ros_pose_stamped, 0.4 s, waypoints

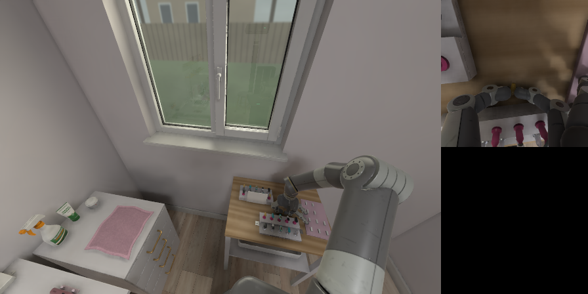R 597 -17 3, 1 -8 -100, 4 -100 8, 5, tips 0 -18 156, 30 123 159, 0 10 160, -30 122 159. Base. Camera 20 187 891, 74 28 -62, 35 -94 0
pose: {position: {x: 0.5971, y: -0.0172, z: 0.0034}, orientation: {x: 0.999, y: 0.018, z: 0.002, w: 0.040}}
gripper: {position: 0.0046}
thumb: {thumb_x: 0.0000, thumb_y: -0.0183, thumb_z: 0.1565}
index: {index_x: 0.0303, index_y: 0.1227, index_z: 0.1587}
middle: {middle_x: 0.0000, middle_y: 0.0097, middle_z: 0.1601}
ring: {ring_x: -0.0303, ring_y: 0.1224, ring_z: 0.1587}
base: {forward: 0.0000, left: 0.0000, turn_left: 0.000}

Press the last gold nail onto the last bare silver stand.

pose: {position: {x: 0.5965, y: -0.0192, z: 0.0142}, orientation: {x: 0.999, y: 0.017, z: 0.001, w: 0.043}}
gripper: {position: 0.0000}
thumb: {thumb_x: 0.0000, thumb_y: -0.0113, thumb_z: 0.1536}
index: {index_x: 0.0303, index_y: 0.1098, index_z: 0.1686}
middle: {middle_x: 0.0000, middle_y: -0.0025, middle_z: 0.1530}
ring: {ring_x: -0.0303, ring_y: 0.1098, ring_z: 0.1685}
